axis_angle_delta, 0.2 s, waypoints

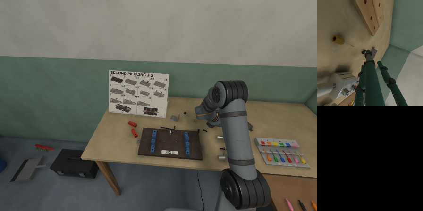R 638 -223 66, 33 -75 -57, 91 10 40, 50. Base. Camera 24 176 711, 75 7 -66, 9 -100 0

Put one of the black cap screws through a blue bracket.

position: 0.1 -0.1 -1.0; rotation: -0.12 -0.42 0.90 0.6
base: 0.0 0.0 0.0
